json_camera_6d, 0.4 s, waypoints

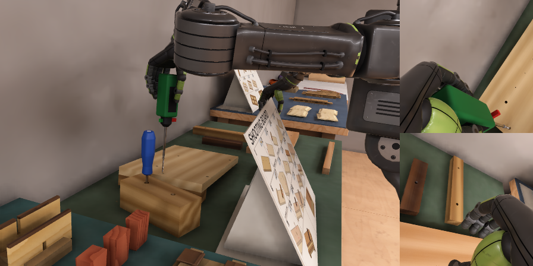R 270 -79 1372, -6 96 27, -75 -22 63, 47, tips 15 15 125, 21 78 125, 4 78 125, -12 79 122, -27 80 109. L -78 -95 911, -8 98 18, 68 18 -71, 35, tips 15 -19 124, 21 -69 126, 4 -69 126, -13 -68 122, -28 -65 110. Base. Camera 408, 7 -96 -26
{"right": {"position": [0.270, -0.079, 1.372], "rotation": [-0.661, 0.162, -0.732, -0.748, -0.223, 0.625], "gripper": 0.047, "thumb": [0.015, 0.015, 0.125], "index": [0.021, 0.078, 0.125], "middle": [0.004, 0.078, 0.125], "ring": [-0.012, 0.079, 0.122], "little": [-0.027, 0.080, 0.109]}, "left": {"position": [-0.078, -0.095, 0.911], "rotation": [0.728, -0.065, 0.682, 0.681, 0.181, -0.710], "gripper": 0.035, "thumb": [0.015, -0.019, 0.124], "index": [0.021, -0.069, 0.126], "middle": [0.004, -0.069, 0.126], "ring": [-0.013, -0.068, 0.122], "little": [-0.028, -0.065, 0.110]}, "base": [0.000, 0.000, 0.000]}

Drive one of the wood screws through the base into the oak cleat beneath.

{"right": {"position": [0.270, -0.079, 1.372], "rotation": [-0.661, 0.163, -0.732, -0.748, -0.224, 0.625], "gripper": 0.048, "thumb": [0.015, 0.015, 0.125], "index": [0.021, 0.078, 0.125], "middle": [0.004, 0.078, 0.125], "ring": [-0.012, 0.079, 0.122], "little": [-0.027, 0.080, 0.109]}, "left": {"position": [-0.078, -0.086, 0.913], "rotation": [0.728, -0.064, 0.682, 0.681, 0.181, -0.710], "gripper": 0.020, "thumb": [0.019, -0.069, 0.102], "index": [0.020, -0.040, 0.115], "middle": [0.004, -0.053, 0.120], "ring": [-0.011, -0.060, 0.120], "little": [-0.027, -0.065, 0.110]}, "base": [0.000, 0.000, 0.000]}
